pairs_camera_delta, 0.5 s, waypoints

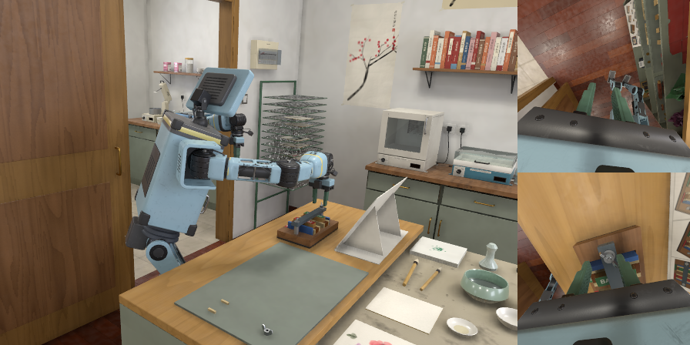R 290 141 1916, -4 96 26, 78 20 -59, 46. L -122 -81 2219, -5 96 26, 33 26 -91, 30. Base. Camera 742, 4 -96 -26

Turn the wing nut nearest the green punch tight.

R: position x=-33 y=-3 z=+6 rotation rx=+0.5 ry=-14.0 rz=-3.4 | L: position x=-1 y=+0 z=+0 | base forward=+0 left=+0 turn_left=+0.0
